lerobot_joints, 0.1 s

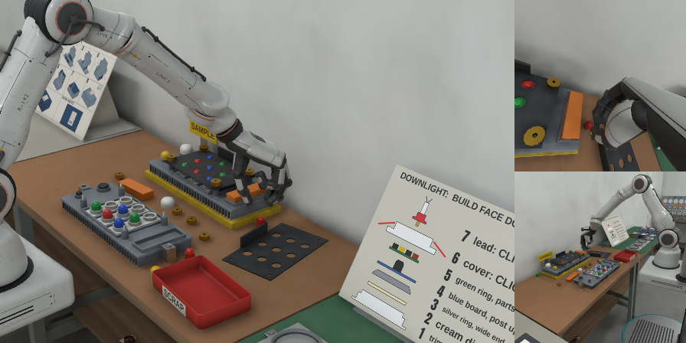R joints 4 27 104 -51 23 58, 715 -77 82, -1 0 -100, 88 -47 -1, 30, tips 21 40 176, 34 92 178, 9 92 178, -14 57 94, -30 55 85. Torso joints 502. Base. Camera -460 -1275 909, 64 65 -41, 72 -69 1
{"j1.pos": 3.8, "j2.pos": 27.3, "j3.pos": 104.4, "j4.pos": -51.2, "j5.pos": 23.1, "j6.pos": 57.6, "grip.pos": 22, "thumb_x.pos": 21.0, "thumb_y.pos": 40.3, "thumb_z.pos": 176.2, "index_x.pos": 33.7, "index_y.pos": 92.1, "index_z.pos": 177.9, "middle_x.pos": 8.5, "middle_y.pos": 92.0, "middle_z.pos": 177.9, "ring_x.pos": -14.1, "ring_y.pos": 56.7, "ring_z.pos": 93.6, "little_x.pos": -30.2, "little_y.pos": 55.4, "little_z.pos": 84.5, "t1.pos": 502.2, "forward.pos": 0.0, "left.pos": 0.0, "turn_left.pos": 0.0}

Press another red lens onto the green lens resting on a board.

{"j1.pos": 4.3, "j2.pos": 28.9, "j3.pos": 104.5, "j4.pos": -54.0, "j5.pos": 20.0, "j6.pos": 60.7, "grip.pos": 23, "thumb_x.pos": 21.1, "thumb_y.pos": 40.4, "thumb_z.pos": 176.2, "index_x.pos": 33.6, "index_y.pos": 92.2, "index_z.pos": 177.9, "middle_x.pos": 8.5, "middle_y.pos": 91.4, "middle_z.pos": 177.9, "ring_x.pos": -14.1, "ring_y.pos": 56.7, "ring_z.pos": 93.5, "little_x.pos": -29.9, "little_y.pos": 55.4, "little_z.pos": 84.2, "t1.pos": 502.3, "forward.pos": 0.0, "left.pos": 0.1, "turn_left.pos": 0.0}
